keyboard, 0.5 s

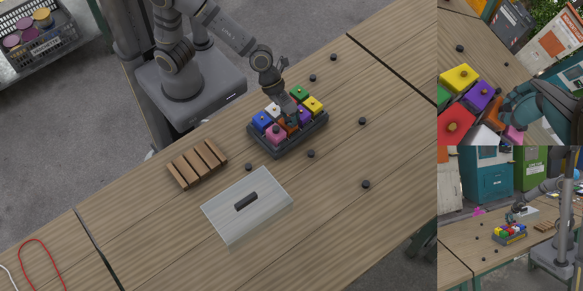R 87 1185 790, 0 100 0, 58 0 -82, 15, tips 13 24 104, 20 51 105, 6 52 105. Base. Camera 1285, -9 85 51, 99 10 0

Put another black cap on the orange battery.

> z7 thumb 0 -12 2 index 1 7 1 middle 0 8 2
